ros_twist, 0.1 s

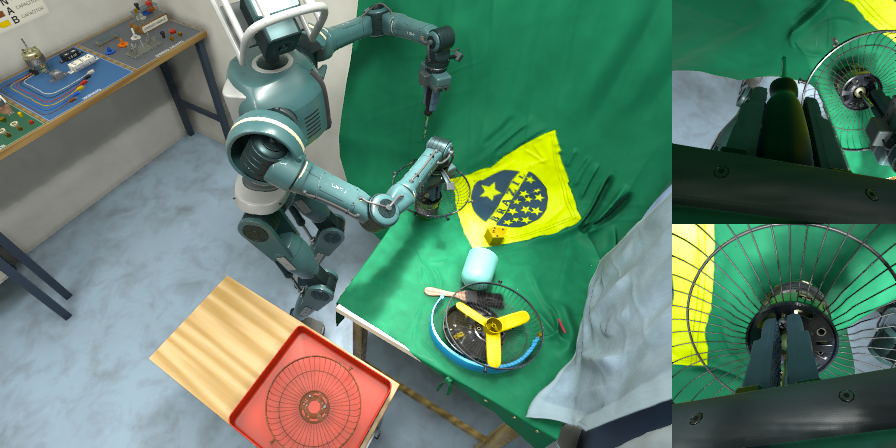R 491 27 843, 9 5 -99, -79 -60 -10, 8. L 448 233 1047, 0 -1 -100, 45 -89 1, 29. Base. Camera 328 -888 1820, -11 61 -78, 99 14 -4

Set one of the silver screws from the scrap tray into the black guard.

right_twist: {linear: {x: 0.001, y: 0.000, z: -0.012}, angular: {x: 0.00, y: 0.00, z: 0.00}}
right_gripper: {position: 0.007}
left_twist: {linear: {x: 0.000, y: 0.000, z: 0.000}, angular: {x: 0.00, y: 0.00, z: 0.00}}
left_gripper: {position: 0.000}
cmd_vel: {linear: {x: 0.000, y: 0.000}, angular: {z: 0.00}}
